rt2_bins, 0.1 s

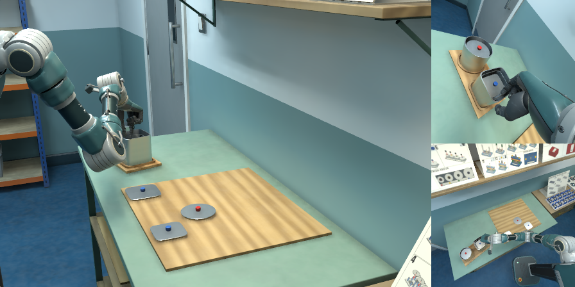R 547 -298 971, 0 1 -100, 93 -36 0, 16, tips 15 25 124, 15 68 126, 7 44 74, -10 41 66, -21 39 60. Base. Camera -1221 -682 1510, 95 4 -32, 3 -100 -2

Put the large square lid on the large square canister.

0 111 121 127 128 127 125 214 128 128 128 128 128 128 128 128 128 128 128 128 128 128 128 128 128 128
